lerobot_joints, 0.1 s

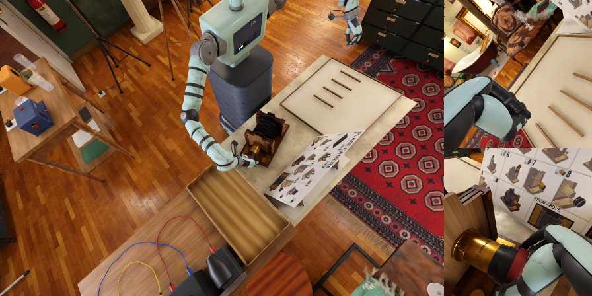R joints 33 59 -14 71 124 -92 19, 502 -377 104, -40 46 -79, 90 34 -26, 39, tips 10 2 104, 11 71 105, 5 37 55. L joints 73 106 -71 128 86 -51 57, 455 345 246, 0 0 -100, -99 16 0, 0, tips 11 -36 99, 18 -38 104, 3 -38 103. Torso joints 215. Base. Camera 804 -579 1037, -43 13 -89, 64 75 -20
{"right_j1.pos": 33.1, "right_j2.pos": 59.0, "right_j3.pos": -14.5, "right_j4.pos": 70.9, "right_j5.pos": 123.8, "right_j6.pos": -92.1, "right_j7.pos": 19.4, "right_grip.pos": 48, "right_thumb_x.pos": 10.5, "right_thumb_y.pos": 2.4, "right_thumb_z.pos": 104.4, "right_index_x.pos": 10.7, "right_index_y.pos": 70.8, "right_index_z.pos": 104.8, "right_middle_x.pos": 5.2, "right_middle_y.pos": 36.9, "right_middle_z.pos": 55.4, "left_j1.pos": 72.7, "left_j2.pos": 106.2, "left_j3.pos": -70.7, "left_j4.pos": 127.7, "left_j5.pos": 86.0, "left_j6.pos": -50.7, "left_j7.pos": 57.0, "left_grip.pos": 0, "left_thumb_x.pos": 11.1, "left_thumb_y.pos": -36.1, "left_thumb_z.pos": 99.1, "left_index_x.pos": 18.3, "left_index_y.pos": -37.7, "left_index_z.pos": 103.6, "left_middle_x.pos": 3.2, "left_middle_y.pos": -38.4, "left_middle_z.pos": 103.3, "t1.pos": 214.8, "forward.pos": 0.0, "left.pos": 0.0, "turn_left.pos": 0.0}

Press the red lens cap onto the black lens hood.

{"right_j1.pos": 33.1, "right_j2.pos": 58.9, "right_j3.pos": -14.5, "right_j4.pos": 71.1, "right_j5.pos": 123.7, "right_j6.pos": -91.9, "right_j7.pos": 19.4, "right_grip.pos": 57, "right_thumb_x.pos": 11.5, "right_thumb_y.pos": -2.7, "right_thumb_z.pos": 104.4, "right_index_x.pos": 11.2, "right_index_y.pos": 77.9, "right_index_z.pos": 104.8, "right_middle_x.pos": 5.2, "right_middle_y.pos": 36.9, "right_middle_z.pos": 56.2, "left_j1.pos": 72.7, "left_j2.pos": 106.2, "left_j3.pos": -70.7, "left_j4.pos": 127.6, "left_j5.pos": 86.0, "left_j6.pos": -50.7, "left_j7.pos": 56.9, "left_grip.pos": 0, "left_thumb_x.pos": 10.7, "left_thumb_y.pos": -27.5, "left_thumb_z.pos": 100.6, "left_index_x.pos": 21.2, "left_index_y.pos": -41.8, "left_index_z.pos": 105.2, "left_middle_x.pos": 4.1, "left_middle_y.pos": -41.4, "left_middle_z.pos": 104.8, "t1.pos": 214.8, "forward.pos": 0.2, "left.pos": -0.2, "turn_left.pos": 0.0}
